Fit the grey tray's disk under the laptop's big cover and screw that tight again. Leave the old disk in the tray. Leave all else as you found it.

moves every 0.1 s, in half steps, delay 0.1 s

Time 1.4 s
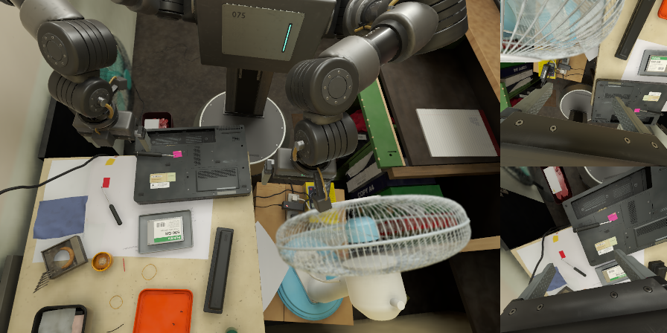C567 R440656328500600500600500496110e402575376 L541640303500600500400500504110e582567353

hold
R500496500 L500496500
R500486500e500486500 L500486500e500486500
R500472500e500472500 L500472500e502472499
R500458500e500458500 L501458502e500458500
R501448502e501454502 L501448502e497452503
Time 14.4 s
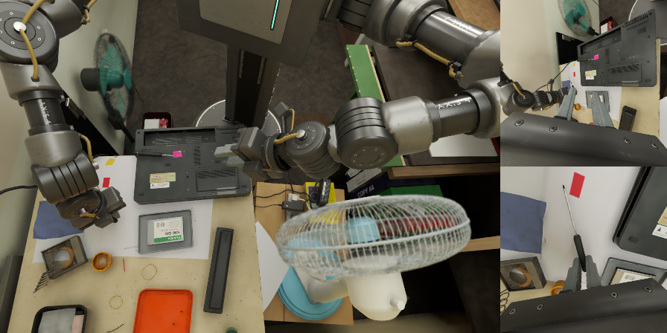C567 R429688290500600500581500558010e415591345 L501631313433571522567571478029e606558309

R546444525493450484500 L461520496
R559456533489438481500 L463520495
R561460534486434480500 L465518496e462506489
R564460535482432480500 L473518499
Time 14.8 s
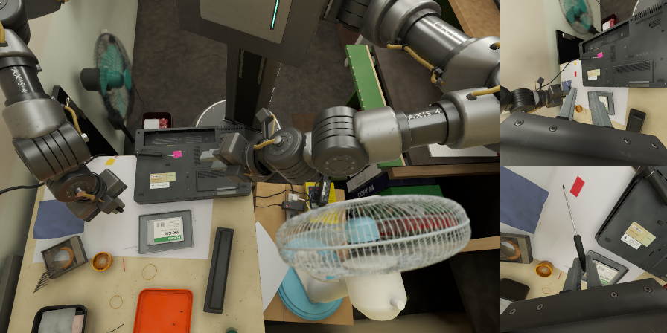C567 R438675296512599495555498584010e404579351 L492636312433571522567571478026e596561304

R565462537480432480500e459470532 L478516501
R565462537476432480500e463474530 L484514503
R564462535474432481500 L486512502
R564462535472434482500 L486512504
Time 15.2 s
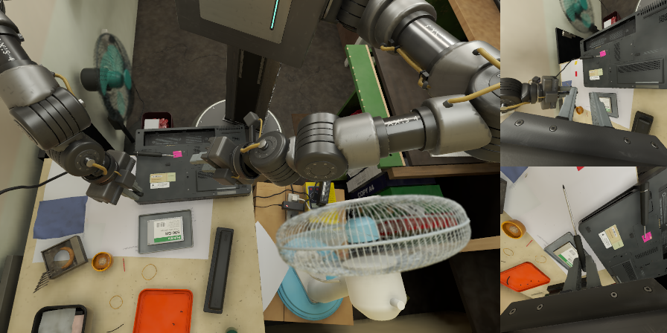C567 R451667303528595490510508599010e397574357 L488639312433571522567571478026e591563303

R562462536469436485500 L487514506
R562460536465436485500 L489512505
R565460537463438486500 L489512505
R564462535461440487500e479490521 L488512503
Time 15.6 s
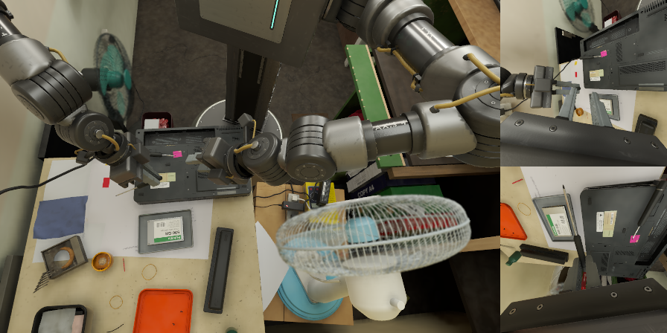C567 R464659310544589485468531590010e392573361 L485642313433571522567571478026e589565302

R564460535457440488500 L488512503
R562462536456442489500 L490510502
R562460536455444487500 L493508503
R557464534457452488500 L493508503
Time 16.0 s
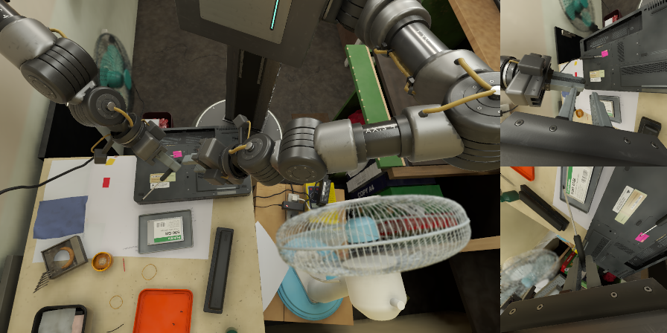C567 R477652317557580481440557557010e389572364 L483644314433571522567571478026e586566301

R547468527461460491500 L493508503
R535476519470470496500 L495506502
R521486512481482497500 L496504502
R511494506 L496504502
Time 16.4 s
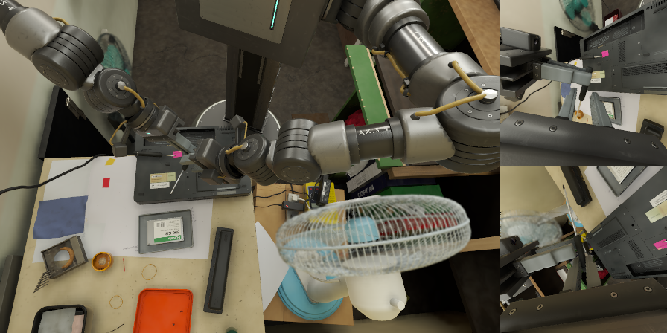C567 R485646322566572478433569527010e388573365 L482645314433571522567571478026e585567301

R503498503497498499500
L498502501
R500500500 L498500501
hold
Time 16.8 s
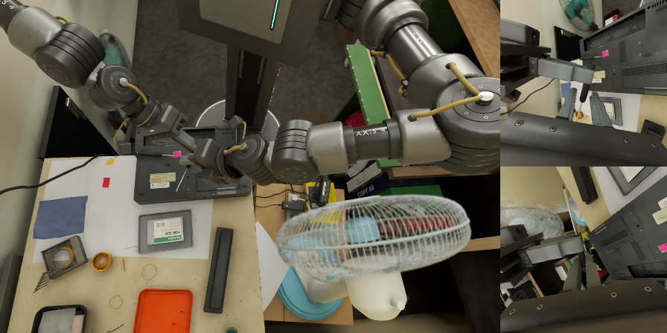C567 R486645323567571478433571522010e387573365 L481646314433571522567571478026e584568301

hold
hold
L500500500500500500474
hold
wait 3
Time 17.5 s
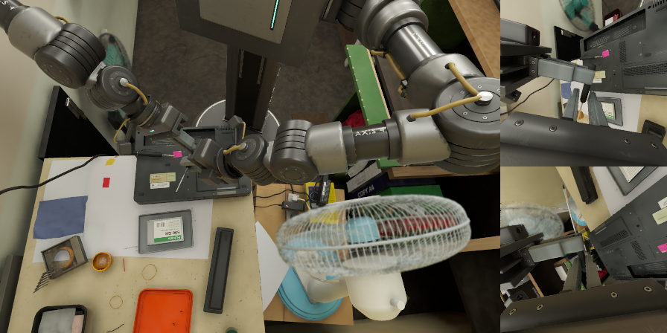C567 R486645323567571478433570522010e388573365 L481646314433571522567571478010e584568301

hold
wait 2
R500500500500500500514
hold
hold
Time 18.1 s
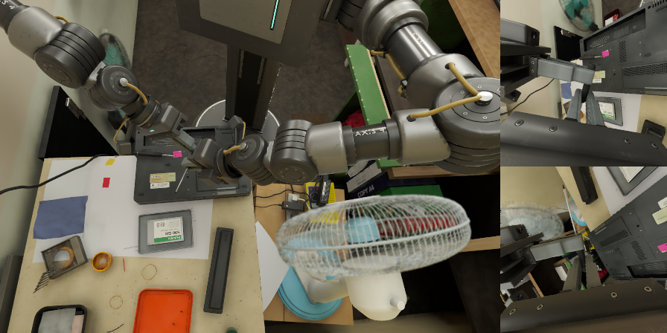C567 R486645323567571478433570522021e387573365 L481646314433571522567571478010e584568301

hold
hold
hold
R483482506498496501500 L500500500521478493500
R469466510492490501500e477472532 L500500500542454486500e504506498
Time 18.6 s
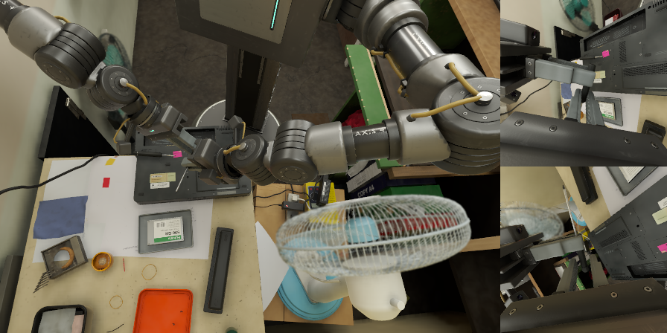C567 R485645323567571479432570521024e387573366 L481646314433571522569571484010e584568301

R467466504478478505500 L501500502553442482500
R477478497466464511500 L501500502553444482500
R485488491456454515500 L502500499553444482500
R488492488453450517500 L501500497553444482500e504508498
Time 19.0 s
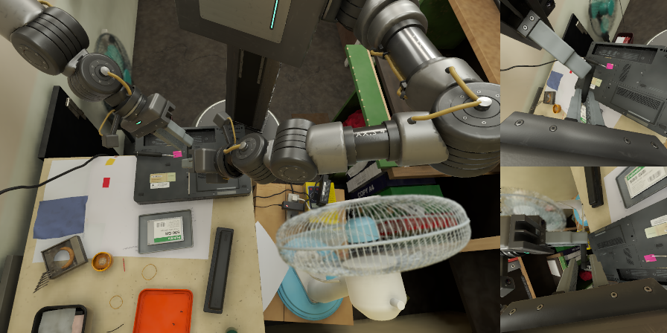C567 R480639323567571478427568497024e384569371 L481646314433571522573560532010e585570300

R490494487450448516500 L500500500555442482500
R488492488450448516500 L499498503553444482500
R488494488450448516500e502484504 L498498501552446483500
R488494488451448518500 L500500500548452485500
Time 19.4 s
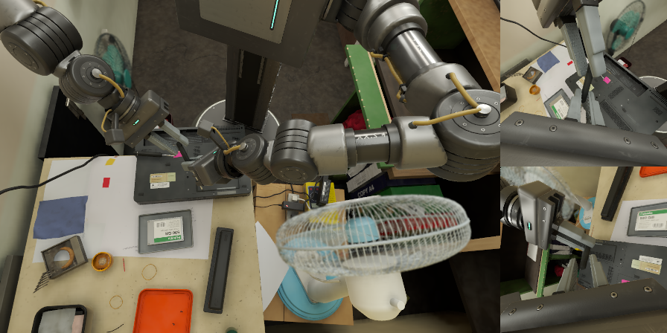C567 R477638321567571478432547444024e384566372 L481646314433571522554527580010e586573300

R490494487451448518500 L502502499540458486500
R490494487452448515500 L502500499530466489500
R492496488454450514500 L500498500521478493500
R495498489458456514500 L498498501514486496500e498498501
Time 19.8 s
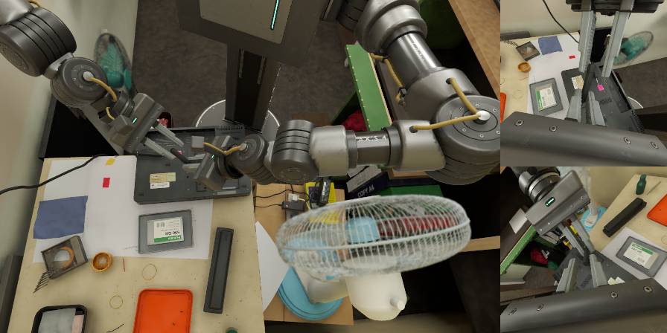C567 R476637318567571478452520415024e384564372 L481646314433571521535504594010e587575299

R506508489469468510500
R517518488483482506500 L501500502502498499500
R522524490
R521522493498498501500 L500500500
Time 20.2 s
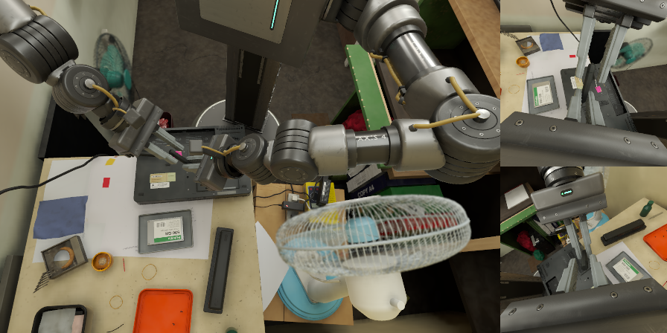C567 R477639316567571478469500405024e386565370 L481646314433571522531500595010e587574299

R515516495
R510510498
R504506500
hold
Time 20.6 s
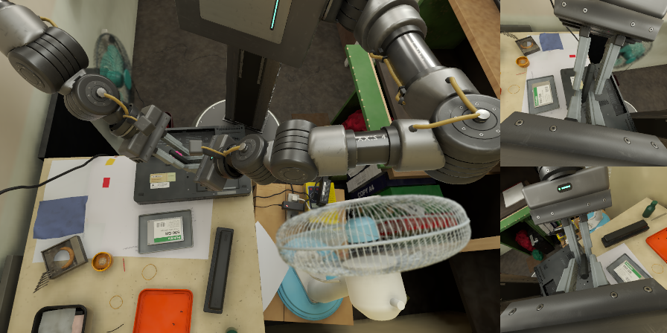C567 R480642315567571479470500405024e388567367 L481646314433571522531500595010e587574299

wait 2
R500498500500500500496
hold
R502498499500500500476
hold
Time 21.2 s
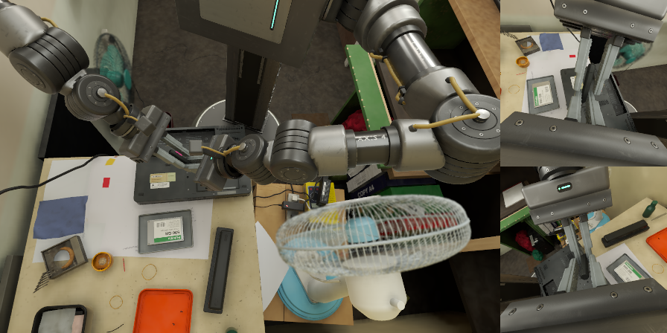C567 R480642315567571478469500405014e388567367 L481646314433571522531500595010e587574299

hold
hold
R501500502
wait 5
L500500500500500500514
hold
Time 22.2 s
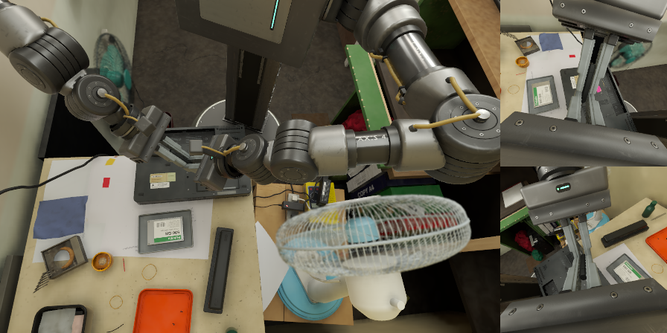C567 R480642315567571478469500405010e388567367 L481646314433571522531500595014e587574299

hold
hold
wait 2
R495508502501502502500 L524476494
R489516505505504502500 L550456489500498496515
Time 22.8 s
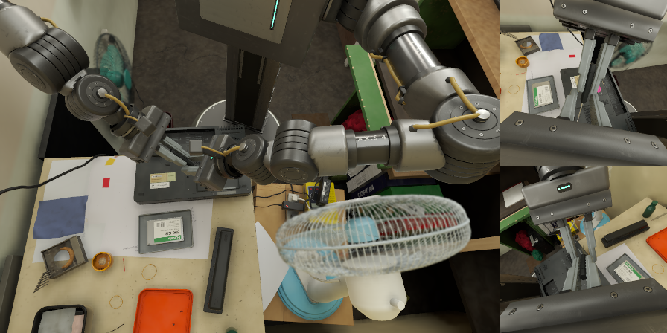C567 R480642315567571478469500405010e388567366 L481646314433571522531500595024e587574299

R489524505518516510500e517490488 L574464499500492480500
R495528502530528517500e539474474 L583496519501484462533
R499530498537538523500e558464463 L591520536500478447500
R499534498540544526500 L598532541499474439531
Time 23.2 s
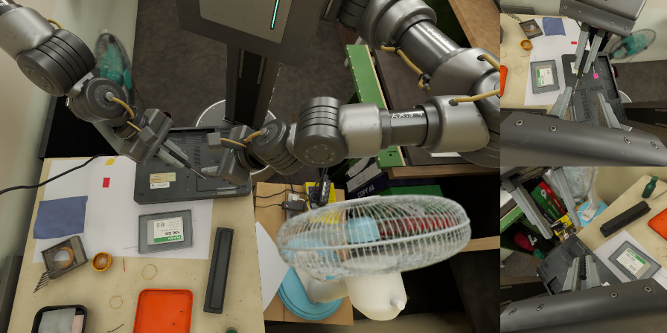C567 R479647315559579481456511411010e391565364 L496641316444581518523495597051e594565303

R499532498539548528500 L599536543495470436500e439424521
R500532500537550529500 L600534542492470438517e425428523
R500532500534552531500 L592528539490472443500e420440521
R500532500529552531500 L578522533490476454504e424454521
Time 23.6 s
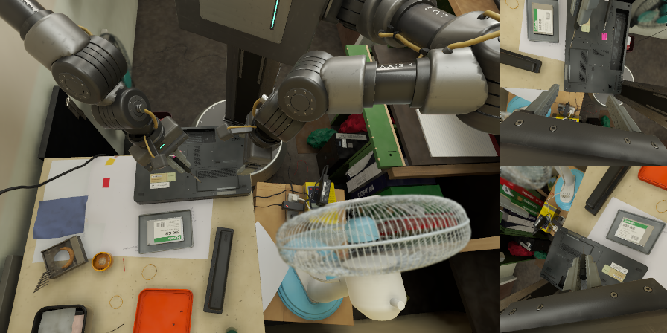C567 R479654315537592488427521435010e406560356 L515648324479598507501493600088e585551307

R499530498526554532500 L556518523491482467500e439472515
R497530499523552531500 L534512513495488478500
R500524500518548529500 L516506506497494488500
R500520500512540527500
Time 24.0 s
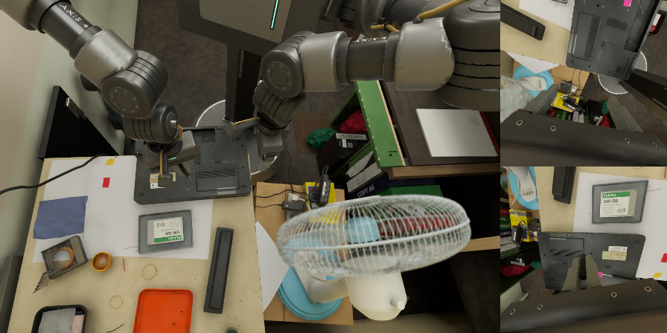C567 R478660315513599496406511469010e423558348 L525651328499600501488499599092e573545310

R500514500507528521500
R500508500503518512500
R498504501502508505500
hold
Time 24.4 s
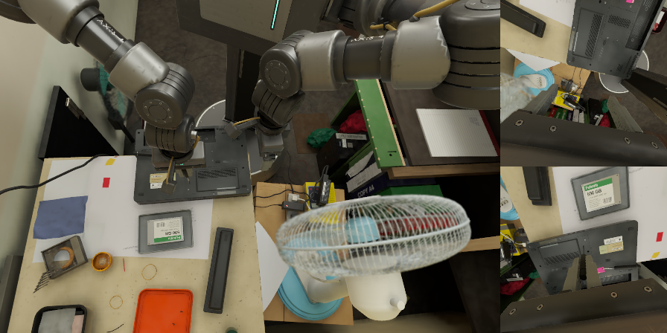C567 R478663315500600500401500488010e434560345 L526651328500600500488500599092e572544310

R500500500500500500500
hold
hold
hold
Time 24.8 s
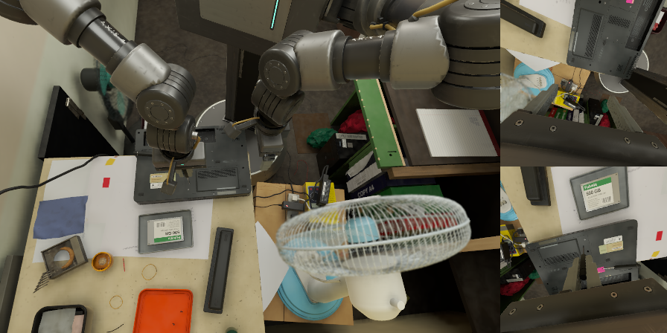C567 R478663315500600500401500488010e435560345 L526651328500600500488500599092e572544310

R500510500
R500520500
R500522500
R500518500
R500514500
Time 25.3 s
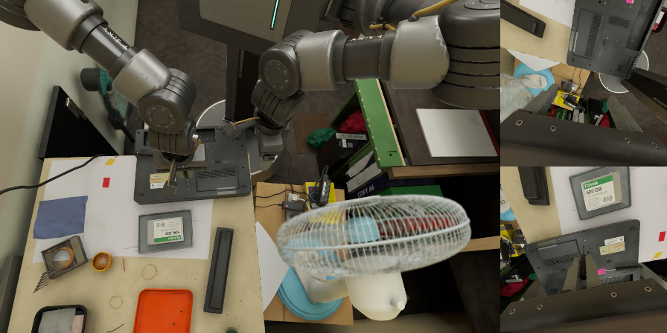C567 R478666315500600500401500488010e435562344 L526651328500600500488500599092e572544310

R500512500 L501498502
R500508500
R500506500
hold
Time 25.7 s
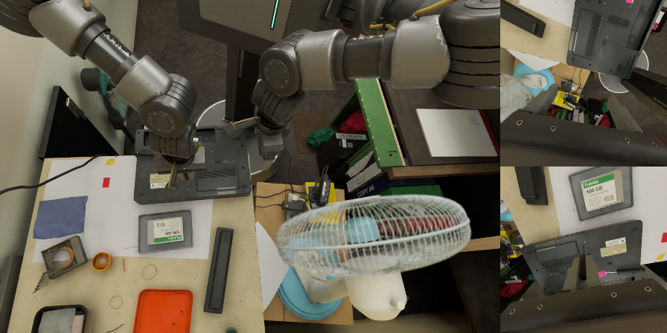C567 R478668315500600500401500488010e435564343 L526651329500600500488500599092e572544310

hold
hold
R500492500500510500500
R500482500500524500500
R499480498500542500500
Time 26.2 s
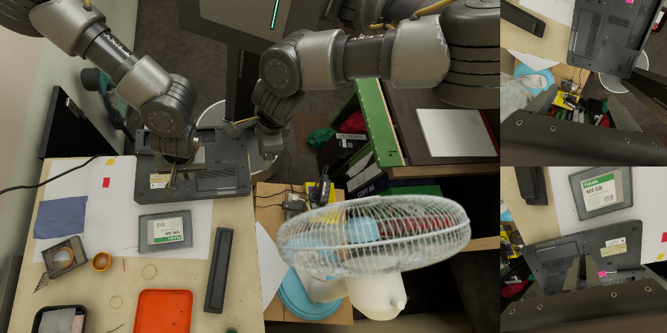C567 R478668315500600500400500490010e435564343 L526651329500600500488500599092e572544310

R499488498500556500500e494500501
R499494498500564500500e496504500 L500500500
R499496498500568500500
R501496497500570500500
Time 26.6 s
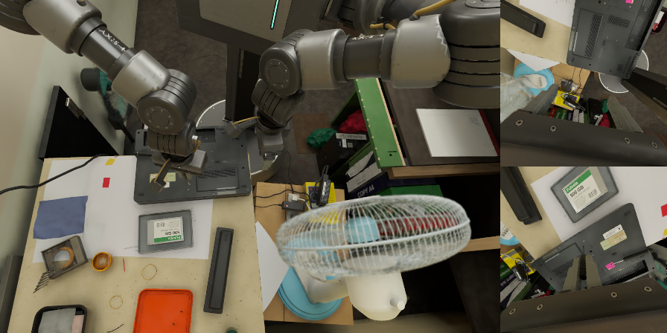C567 R478665314500600500403500525010e434564344 L526651329500600500488500599092e572544310

R499498498500570500500
R499498498500570500500
R499498498500570500500
R499498498500570500500
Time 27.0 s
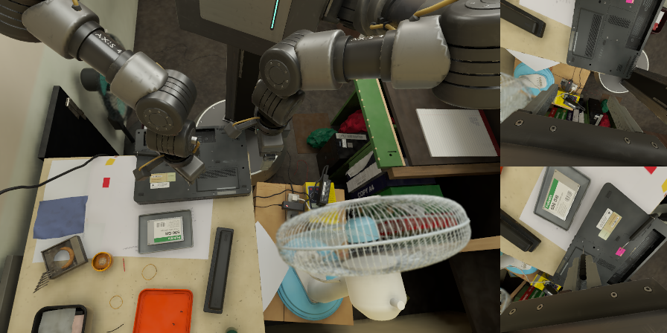C567 R478665314500600500431500573010e431568343 L526651328500600500488500599092e572544310

R499498498500570500500e493510499
R500498500500572500500
R499498498500572500500
R499498498500570500500
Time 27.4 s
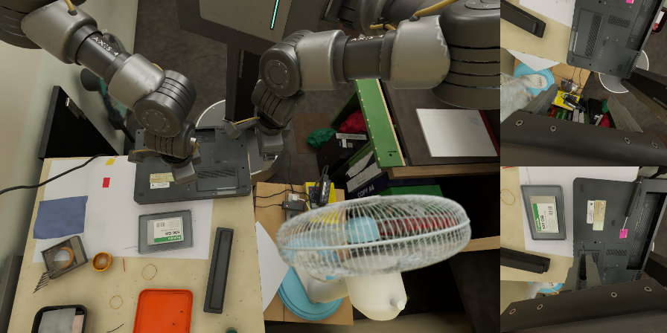C567 R478664313500600500469500595010e430570343 L526651328500600500488500599092e572544310

R499498498500572500500
R499498498500572500500
R499498498500572500500e504494500
R499498498500570500500e507486501
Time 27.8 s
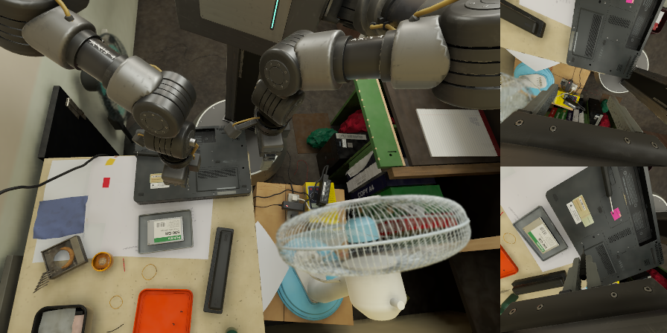C567 R478664313500600500524500597010e429573342 L526651328500600500488500599092e572544310

R499496498500570500500
R499498498500570500500e497508499
R499498498500572500500e503494501
R499498498500570500500
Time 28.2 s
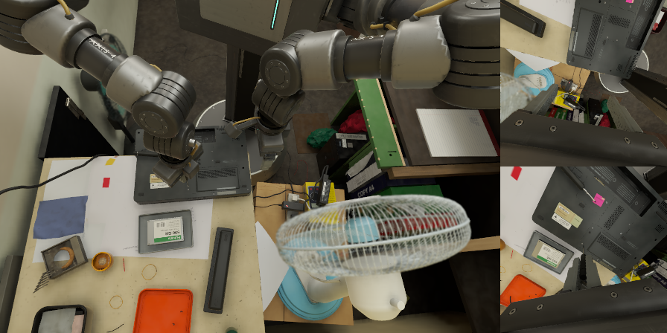C567 R478664313500600500563500578010e429572342 L526651328500600500488500599092e572544310

R499496498500570500500e500500500
R500498500500564500500
R499498498500554500500
R499500498500538500500
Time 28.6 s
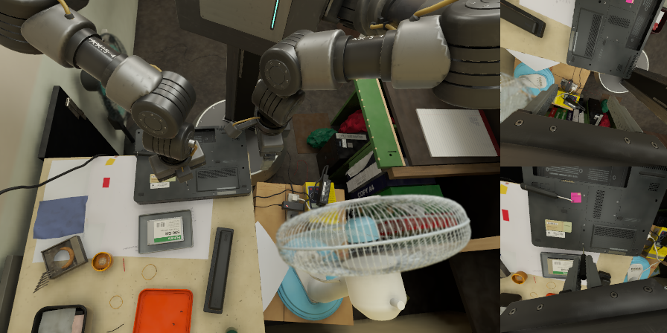C567 R478663312500600500592500540010e429572342 L526651328500600500488500599092e572544310

R499500498500524500500
R500500500500512500500
hold
hold
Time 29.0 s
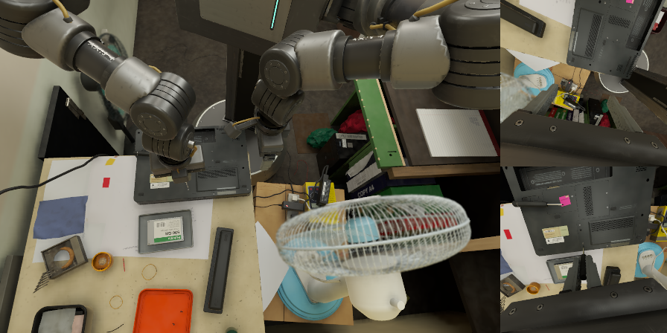C567 R477663312500600500598500521010e429574342 L526651328500600500488500599092e572544310

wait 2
R498508501
R496516502
R496520502
R498516501
